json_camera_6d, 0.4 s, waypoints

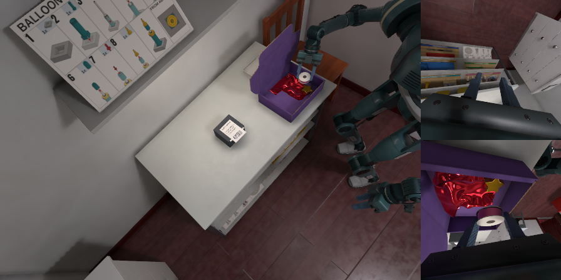R 475 -318 1321, -5 85 53, 91 26 -33, 54. L 570 241 1014, -40 40 82, -63 53 -57, 40. Base. Camera 1247, -20 -42 -88
{"right": {"position": [0.475, -0.318, 1.321], "rotation": [0.414, -0.461, 0.785, 0.909, 0.260, -0.326], "gripper": 0.054}, "left": {"position": [0.570, 0.241, 1.014], "rotation": [0.660, 0.750, -0.041, -0.634, 0.527, -0.566], "gripper": 0.040}, "base": [0.000, 0.000, 0.000]}

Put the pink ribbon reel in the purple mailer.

{"right": {"position": [0.408, -0.239, 1.331], "rotation": [0.353, -0.497, 0.793, 0.935, 0.188, -0.299], "gripper": 0.044}, "left": {"position": [0.571, 0.242, 1.013], "rotation": [0.659, 0.751, -0.039, -0.634, 0.527, -0.565], "gripper": 0.040}, "base": [0.000, 0.000, 0.000]}
